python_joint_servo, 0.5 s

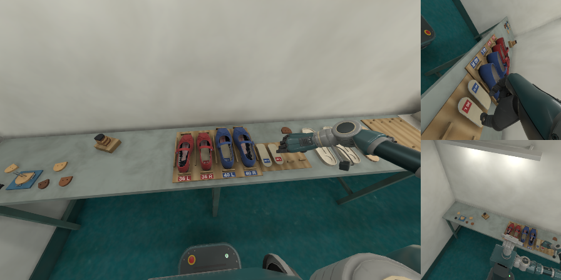R joints 79 87 -99 95 135 -50 -115, 465 -376 100, 42 3 -91, 1 100 3, 26, tips 16 18 124, 16 74 125, 6 43 74, -10 40 66, -21 39 59. Torso joints 683. Base. Head -5 50. Camera 128 -13 620, 64 -5 -77, -9 -100 0
arm.servo_j([1.381, 1.520, -1.733, 1.652, 2.360, -0.881, -2.002])
arm.gripper.move(0.026)
arm.move_thumb(0.016, 0.018, 0.124)
arm.move_index(0.016, 0.074, 0.125)
arm.move_middle(0.006, 0.043, 0.074)
arm.move_ring(-0.010, 0.040, 0.066)
arm.move_little(-0.021, 0.039, 0.059)
torso.move(0.683)
base.move(0.000, 0.000, 0.000)
head.move(-0.087, 0.873)

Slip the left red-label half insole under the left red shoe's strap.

arm.servo_j([1.347, 1.503, -1.747, 1.628, 2.394, -0.852, -2.058])
arm.gripper.move(0.029)
arm.move_thumb(0.015, 0.016, 0.124)
arm.move_index(0.015, 0.077, 0.125)
arm.move_middle(0.006, 0.043, 0.075)
arm.move_ring(-0.010, 0.040, 0.065)
head.move(-0.089, 0.874)
